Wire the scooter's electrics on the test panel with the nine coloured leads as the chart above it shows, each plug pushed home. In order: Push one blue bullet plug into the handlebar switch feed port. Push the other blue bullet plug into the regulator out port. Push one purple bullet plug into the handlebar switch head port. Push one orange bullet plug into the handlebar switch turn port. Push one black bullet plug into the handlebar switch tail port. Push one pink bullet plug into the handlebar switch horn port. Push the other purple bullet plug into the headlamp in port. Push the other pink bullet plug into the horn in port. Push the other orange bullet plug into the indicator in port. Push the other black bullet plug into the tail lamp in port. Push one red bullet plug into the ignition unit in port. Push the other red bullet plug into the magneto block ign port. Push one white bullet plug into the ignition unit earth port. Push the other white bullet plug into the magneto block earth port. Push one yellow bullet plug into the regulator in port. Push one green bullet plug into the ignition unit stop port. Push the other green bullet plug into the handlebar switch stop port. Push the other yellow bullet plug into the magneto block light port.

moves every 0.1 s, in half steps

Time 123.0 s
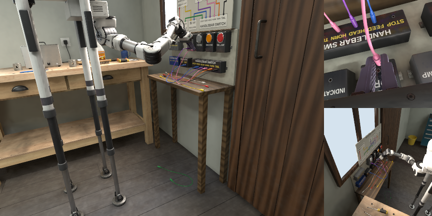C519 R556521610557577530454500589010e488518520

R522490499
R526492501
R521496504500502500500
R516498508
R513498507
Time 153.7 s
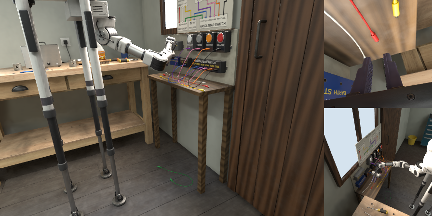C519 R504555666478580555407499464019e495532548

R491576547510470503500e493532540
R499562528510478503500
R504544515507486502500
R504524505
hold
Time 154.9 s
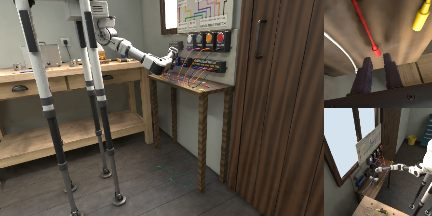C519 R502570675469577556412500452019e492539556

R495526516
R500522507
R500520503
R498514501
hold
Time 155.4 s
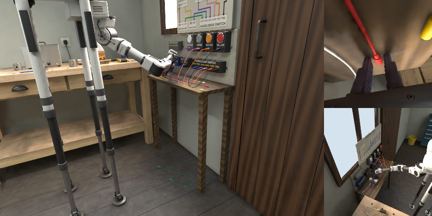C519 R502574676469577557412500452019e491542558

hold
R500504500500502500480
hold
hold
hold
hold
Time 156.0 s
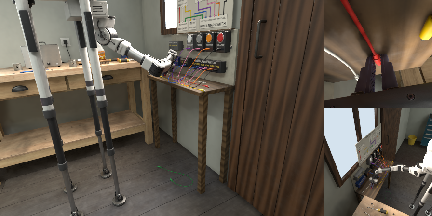C519 R501574676470576557412500453011e491542557

hold
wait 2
R500484500e510484500
R499462506
R492444529499506498500
R483440553500512500500
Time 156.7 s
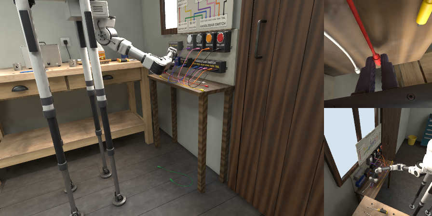C519 R501568678471577557411500454010e493538559

R476434574500518500500
R473428583500520500500
R471424587500520500500e526450573
R472424589500520500500
R472426589500518500500
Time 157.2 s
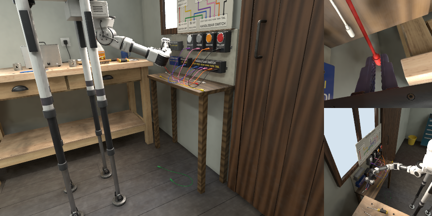C519 R494550699481577560405500470010e499528576

R471426590500518500500
R471426587500516500500
R471426587503516500500e497440585
R471426587503514500500
R471426587502514499500
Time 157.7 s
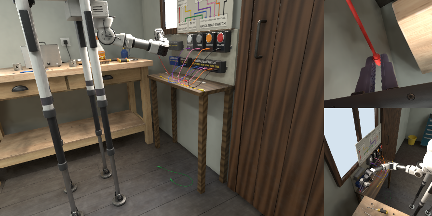C519 R487531722489577563401500483010e499513598

R471428587500514500500
R472426589500514500500
R473428586500514500500e461432585
R473430583502514499500e457432578
R476432581502516499500
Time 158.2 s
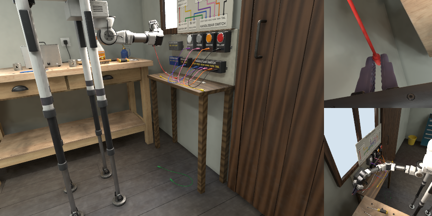C519 R480512744497577563400500496010e490497621

R480440573502520499500
R496468541500528500500
R515502503500536500500
R535538463502542499500
R543560437500542500500
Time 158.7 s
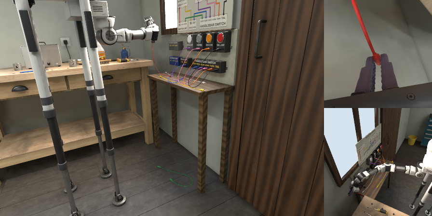C519 R480507751514577563402500522010e485491628

R546574422500540500500e548538438
R547574419498540501500e543534437
R548576418498542501500e535536443
R547574419498542501500e527540449
R547576419497540500500e522542450
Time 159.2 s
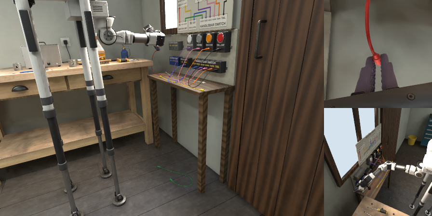C519 R492526730536576554417500555010e495501613

R545576418497540500500e519538453
R545576418498542501500
R544576419500542500500
R542572423500538500500
R538564431499534498500e505536464
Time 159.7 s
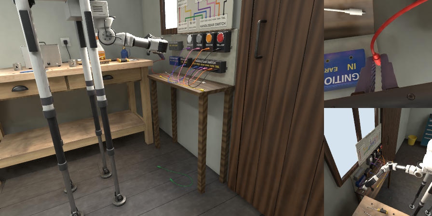C519 R503545710552577538441500581010e498513601

R530550447498528501500e503522475
R521534464498520501500
R510518480
hold
hold
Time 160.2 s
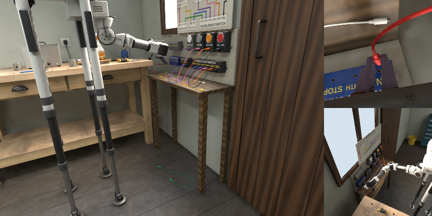C519 R508553701557577530454500589010e499516597

hold
hold
hold
R513494500
R527490502500502497500
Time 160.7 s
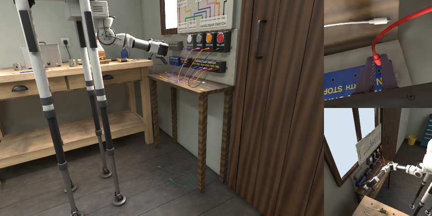C519 R509552701557577530453500588010e499516597

R531492504
R523496507
R518498507
R515498506
R513500507
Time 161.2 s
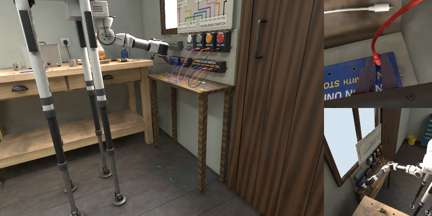C519 R514551703558576529454501589010e499515597

R516500508
R520500510
R521500511
hold
hold
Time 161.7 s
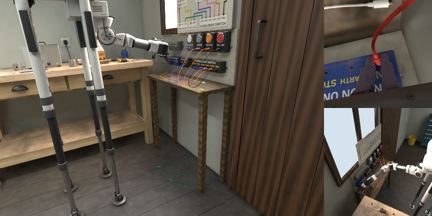C519 R516551704557577528454501589010e499515598

R508500504e503492498
R504500502
hold
hold
R500500500500500500500
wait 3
R500500500500500500513
hold
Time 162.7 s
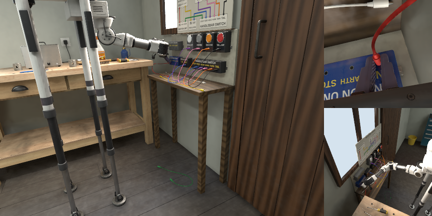C519 R516551704557577529454501589010e499514598

hold
hold
hold
hold
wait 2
R495482496
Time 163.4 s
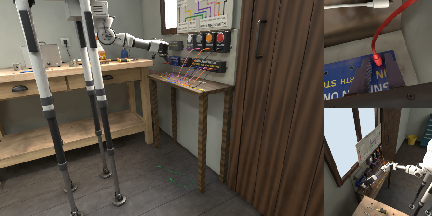C519 R516551704557577529454501589023e499514598

R489464488501504502496
R485454474499514506500
R482458461496524511500
R478456451492528519500e504478505
R473452445491530524500e505472504
